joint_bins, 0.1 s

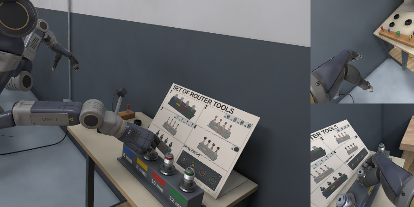R joints 10 -16 22 108 17 -35 50, 435 -388 130, 72 26 -64, 34 -94 0, 10, tips 16 28 124, 16 63 125, 6 45 63, -10 43 56, -22 41 51. L joints 19 15 24 120 25 -109 -41, 383 339 219, 0 0 -100, -98 19 0, 96, tips 15 12 123, 21 -106 124, 4 -106 125, -13 -107 122, -28 -104 102. Torso joints 680. Base. Camera -28 -929 529, 61 72 -34, 78 -61 11

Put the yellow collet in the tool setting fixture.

128 128 128 128 128 128 128 24 128 124 129 128 132 129 128 128 128 128 128 128 128 128 128 128 128 128 128 128 128 128 255 128 128 128 128 128 128 128 128 128 128 128 128 128 128 128 128 128 128 128
